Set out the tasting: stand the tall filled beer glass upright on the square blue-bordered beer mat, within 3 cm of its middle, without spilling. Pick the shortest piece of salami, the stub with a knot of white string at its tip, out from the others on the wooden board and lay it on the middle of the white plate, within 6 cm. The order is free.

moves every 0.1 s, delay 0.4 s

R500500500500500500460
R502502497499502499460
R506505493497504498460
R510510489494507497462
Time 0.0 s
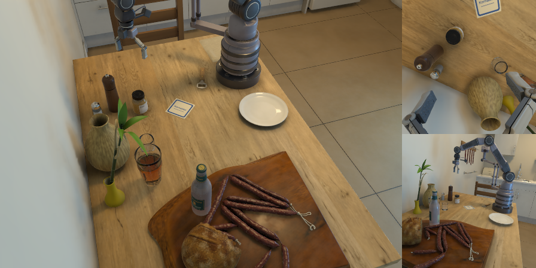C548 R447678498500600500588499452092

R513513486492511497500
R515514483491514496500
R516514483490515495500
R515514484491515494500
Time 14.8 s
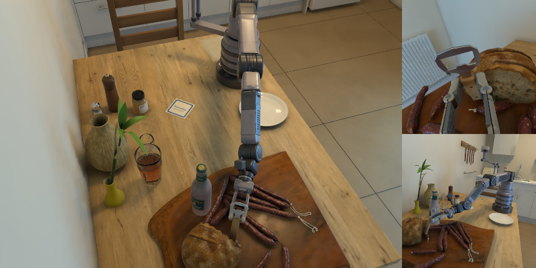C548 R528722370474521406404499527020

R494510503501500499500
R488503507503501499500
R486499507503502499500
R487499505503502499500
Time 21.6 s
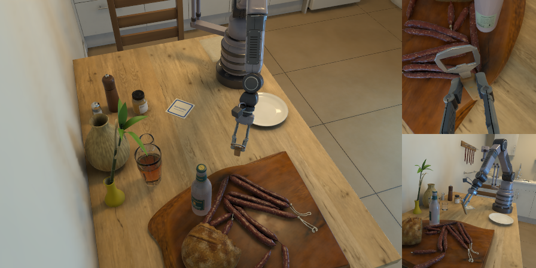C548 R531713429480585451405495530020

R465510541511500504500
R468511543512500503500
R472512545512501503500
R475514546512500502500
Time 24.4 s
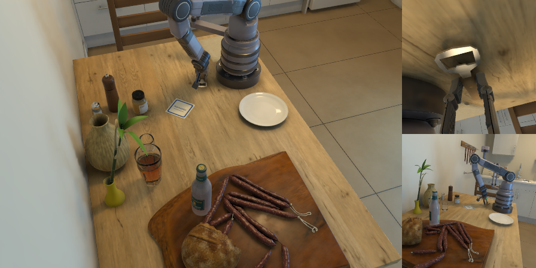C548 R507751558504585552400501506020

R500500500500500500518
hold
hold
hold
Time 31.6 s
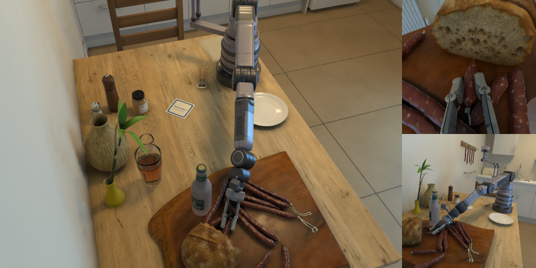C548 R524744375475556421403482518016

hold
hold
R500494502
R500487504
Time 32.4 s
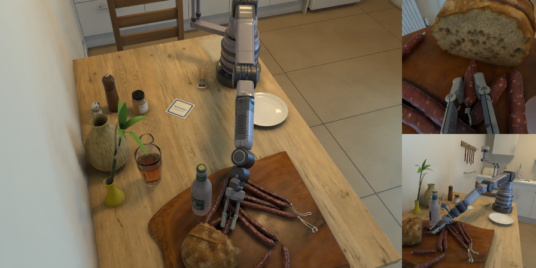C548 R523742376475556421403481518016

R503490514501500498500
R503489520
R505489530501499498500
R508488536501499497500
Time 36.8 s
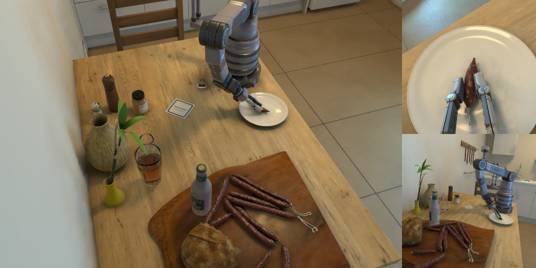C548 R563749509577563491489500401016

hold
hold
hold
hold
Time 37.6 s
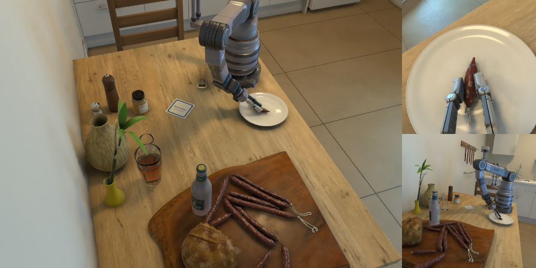C548 R563750509577563491489500401016

hold
hold
hold
hold
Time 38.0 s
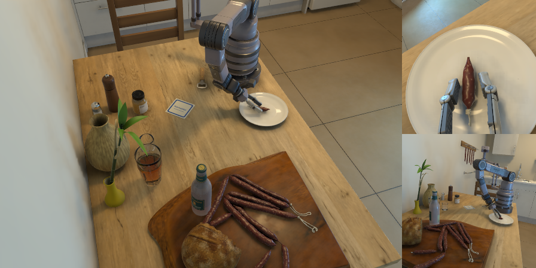C548 R563750509577563491489500401037

R498490500500500500540
R496480499499500500540
R493472494496500502540
R490471487492499503540
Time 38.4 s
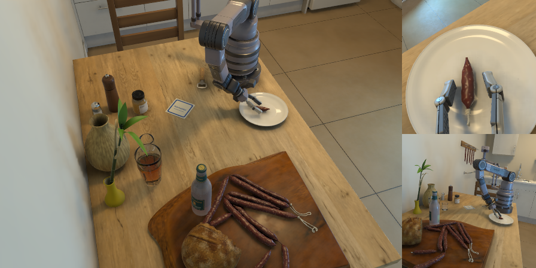C548 R563750509577563491489500401040

R487481480488499505537
R486494475485499506500
R486500473483499507500
R485501472483499508500
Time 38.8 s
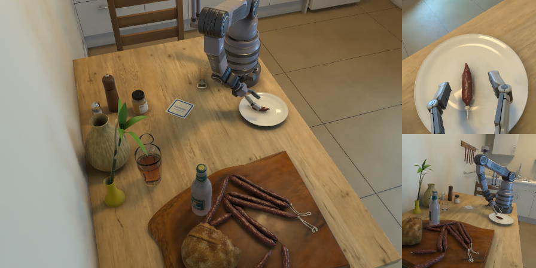C548 R561741507576564489489495401059

R484500473484500509500
R484499473484500509500
R483498474484499509500
R482497474485499510500
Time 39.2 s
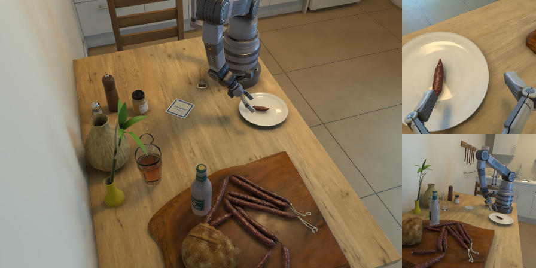C548 R555738496569568475492472404092

R482496474485499511500
R482496475486499511500
R481496476486499512500
R480495476486499512500
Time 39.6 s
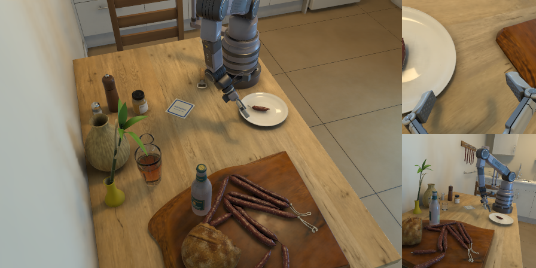C548 R547737485559569459499450413092

R480495477487499513500
R479494478487499513500
R479494479488499514500
R478495479489500514500
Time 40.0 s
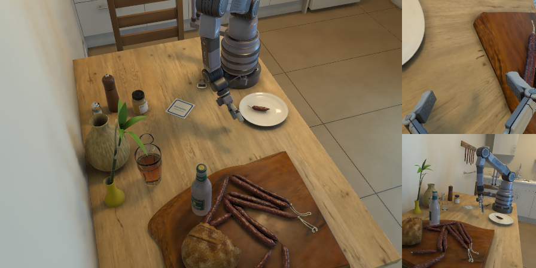C548 R537735473546569444513432428092

R478495480489500514500
R477494481489500515500
R476494482490500516500
R475495483491500516500
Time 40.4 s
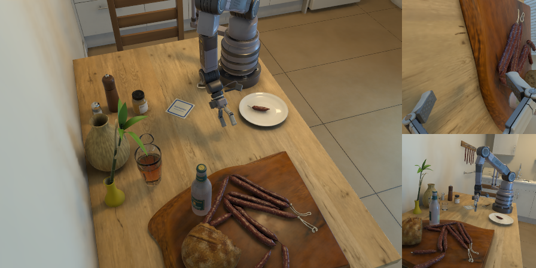C548 R529733465534567434527426439092

R475496485492500516500
R476496486493501517500
R476496487494501517500
R475497488495501517500
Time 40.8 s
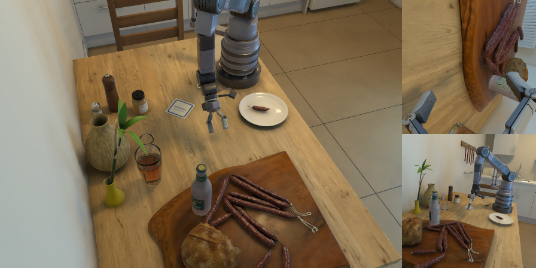C548 R518731457519562424545426450092

R474498489496502518500
R474499490497502518500
R474500492498502518500
R474500494498502518500
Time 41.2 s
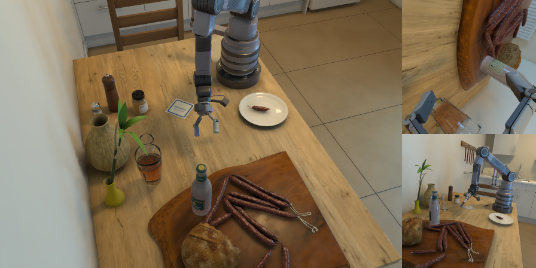C548 R506729451501557418565437457092

R474501495499502518500
R474502496501503518500
R475502498502503518500
R475503499503503518500
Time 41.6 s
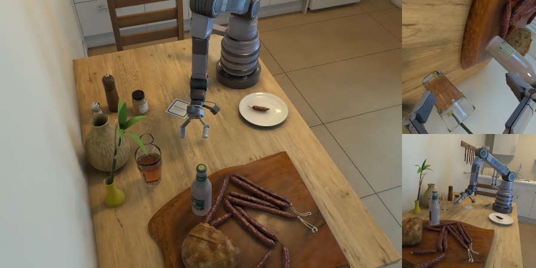C548 R496729448485554417577453457092

R476504500504503517500
R478503501504503516500
R483502502503502512500
R487502501502502508500
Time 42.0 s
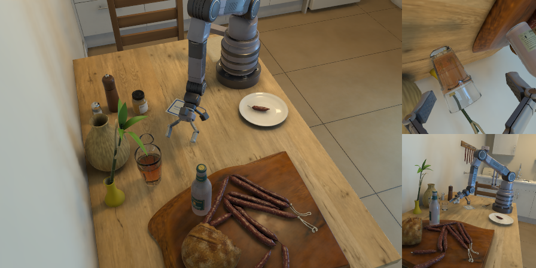C548 R483730447466549420585480452092

R493501501501501504500
hold
hold
hold
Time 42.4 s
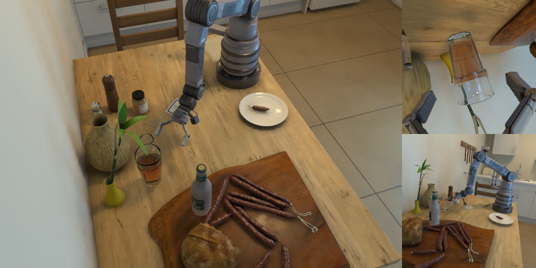C548 R475731447455546423586499449092

R497504493498500501500
R492509485496500502500
R488514478495500503500
R485515473494501504500
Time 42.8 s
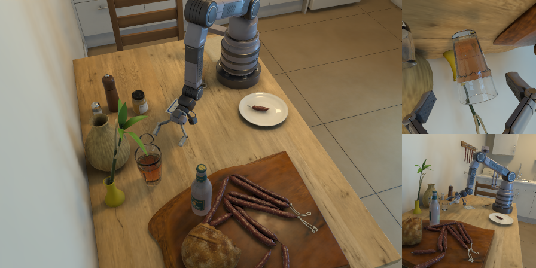C548 R475731448454546424586500449092

R485512473495501503500
R486509476497500502500
R487506477498500501500
R487504478
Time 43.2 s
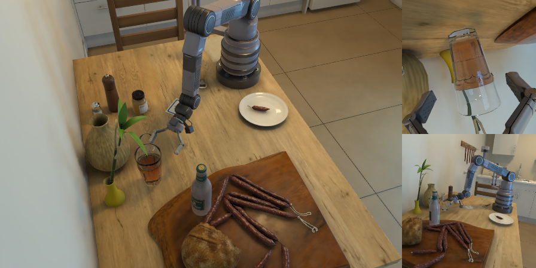C548 R470736440452539421586500448092

R488503480
R490502484
R495501490
hold
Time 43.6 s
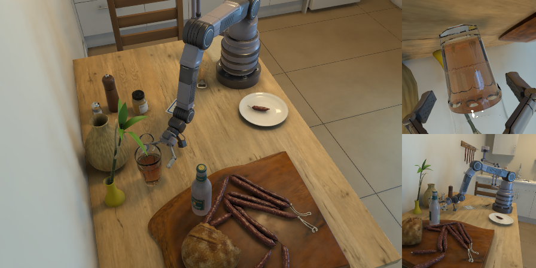C548 R464739430451534420585500448092

hold
hold
R500500500500500500460
R500500500500500500460
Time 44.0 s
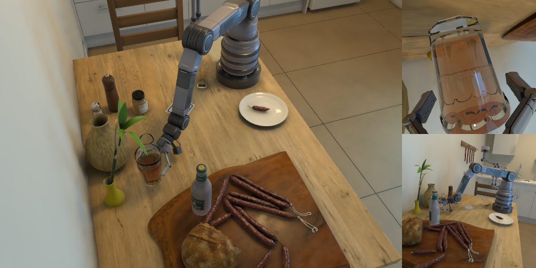C548 R460740424451534420585500448092

R500500500500500500460
R500500500500500500460
R500500500500500500460
R500500500500500500490
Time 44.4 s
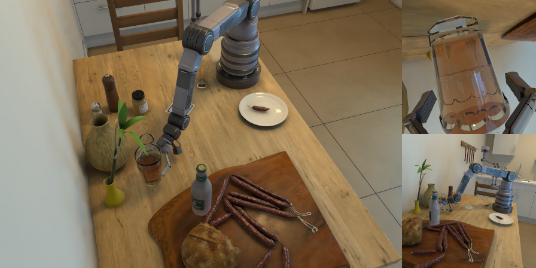C548 R461740424451534420585500448087

R500500500500500500490
R500500500500500500490
hold
hold
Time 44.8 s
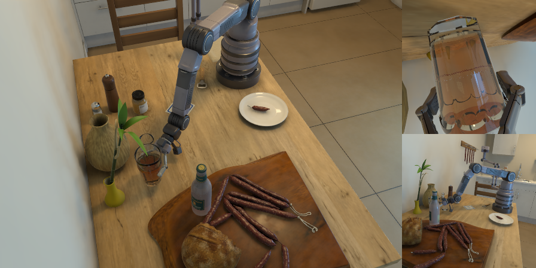C548 R461740424451534420585500448074

hold
hold
R501491502
R503483506500502500500
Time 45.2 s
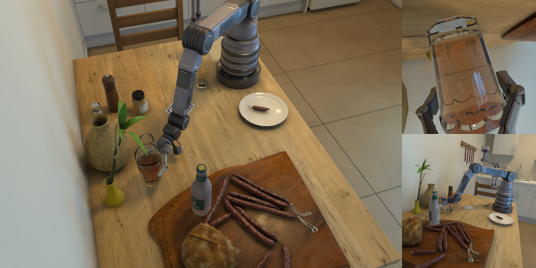C548 R461740424451534420585500448073

R509478516499507501500
R518482528499511500500
R524489536500514500500
R526495542500516500500
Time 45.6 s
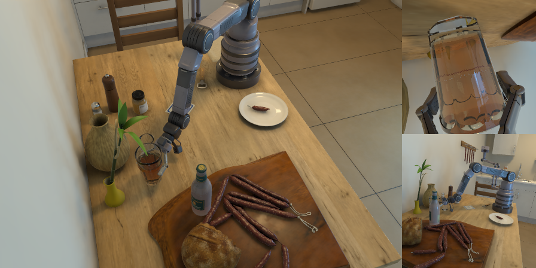C548 R461738425451535420585500448073

R527499543500517500500
R527499544500517500500
R525499545499517500500
R522499546499518500500
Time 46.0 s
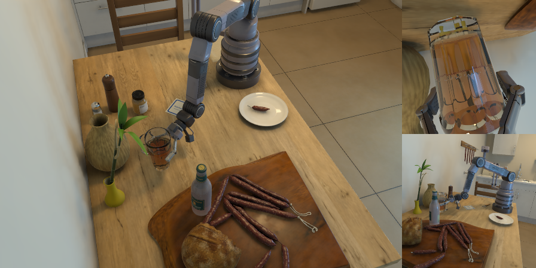C548 R471733440435535432573500431073

R515499549500518500500
R506499551500518500500
R500500552500518500500
R497500553500518500500
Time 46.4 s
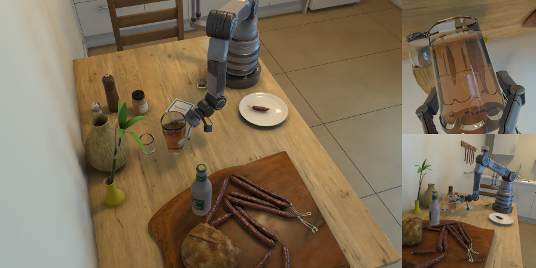C548 R481732457422534448556500417073

R496499552500517500500
R496499554500518500500
R496500552500518500500
R496501551500517500500
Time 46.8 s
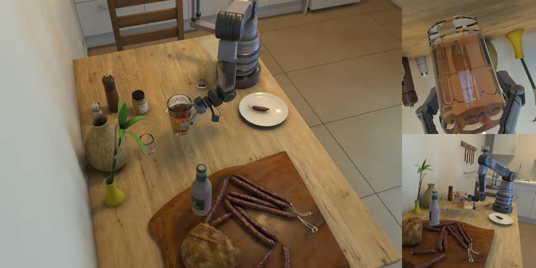C548 R484732482410534473529500404073

R497504544500514500500
R498507535500512500500
R499511522500508500500
R500514512501504500500
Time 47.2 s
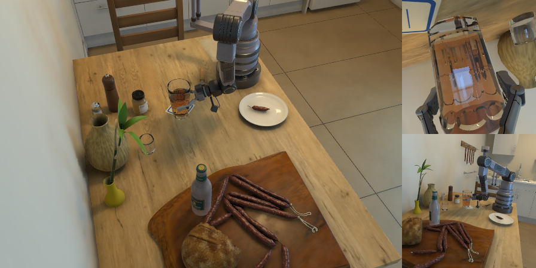C548 R483732501406534494507500400073

R500509505
hold
R500499500
hold
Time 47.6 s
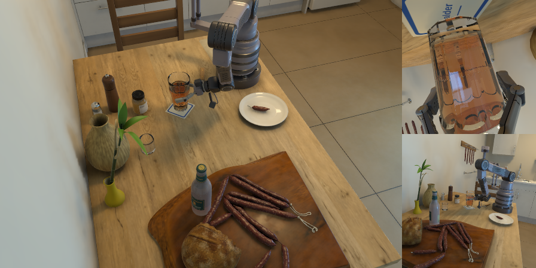C548 R482736514406534507492500400073

hold
R501501500
R501504500
R500505500
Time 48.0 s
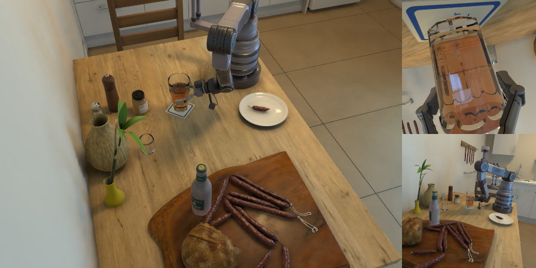C548 R482738515406534508491501400073

R500499500
hold
hold
hold
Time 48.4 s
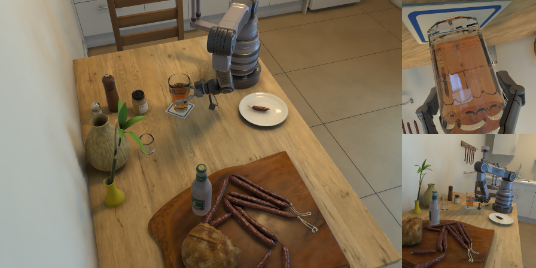C548 R482739515406534508491501400073

hold
hold
R500500500500500500518
hold
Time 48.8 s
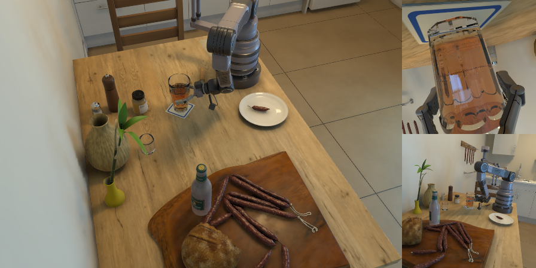C548 R482739515406534508491501400073

hold
hold
hold
hold
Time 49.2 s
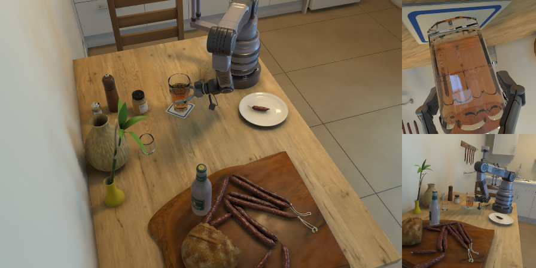C548 R482739515406534508491501400078

hold
hold
R508499499
R517498499
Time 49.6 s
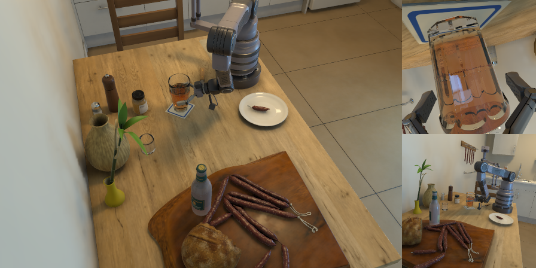C548 R482739515406534508491501400092

R527497498499501500500
R534494498
R535487498
R530482498500500499500
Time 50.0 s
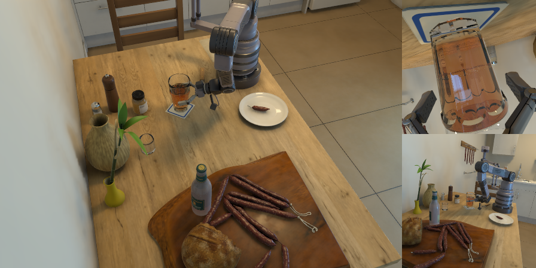C548 R485738515406534508492500400092

R521482498
R513485499
R507491500
hold
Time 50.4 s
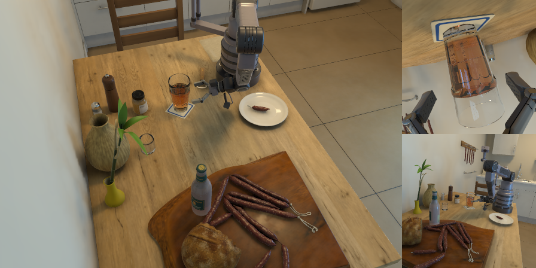C548 R498734513406534508491499400092

hold
hold
hold
hold
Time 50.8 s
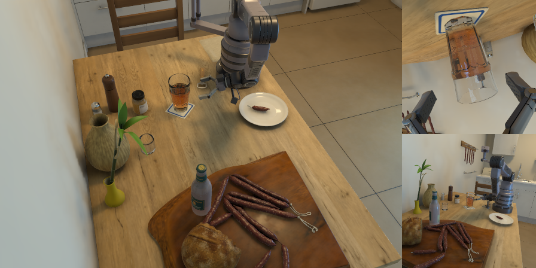C548 R504729513407535508491499400092

hold
hold
hold
hold
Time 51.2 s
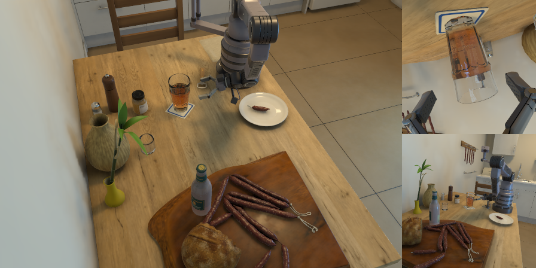C548 R504729513407535509491500400092

hold
hold
hold
hold
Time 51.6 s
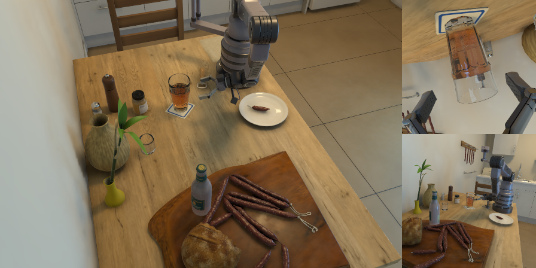C548 R504729513407535509491500400092

hold
hold
hold
hold
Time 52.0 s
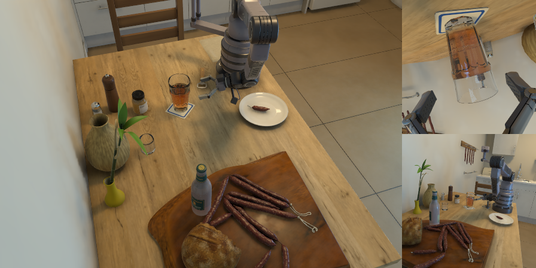C548 R504729513407535509491500400092

hold
hold
hold
hold
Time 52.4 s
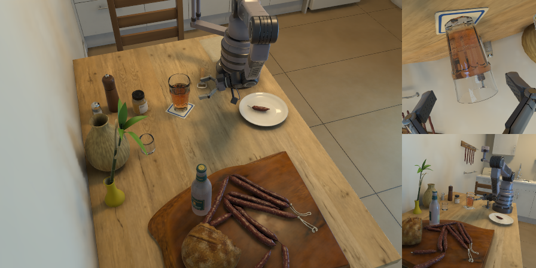C548 R504729513407535509491500400092

done
